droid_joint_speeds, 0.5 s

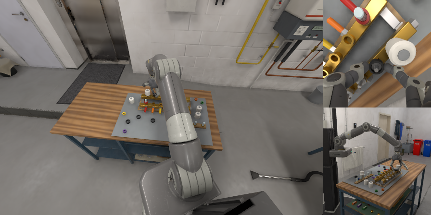R joints 9 58 1 65 -19 67 -37, 753 -113 102, 1 -1 -100, 98 18 1, 33, tips 0 -30 176, 30 124 157, 0 26 178, -30 124 157. Torso joints 837. Base. Head -22 51. Camera 10 127 861, 59 -24 -77, -38 -92 0

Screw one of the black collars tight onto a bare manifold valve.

[-0.22, 0.03, -0.43, -0.02, 0.43, 0.05, 1.74, 0.90, 0.000, 0.005, -0.002, 0.000, -0.005, 0.005, 0.000, -0.008, -0.001, 0.000, -0.005, 0.005, 0.000, 0.000, 0.000, 0.000, 0.00, 0.00]
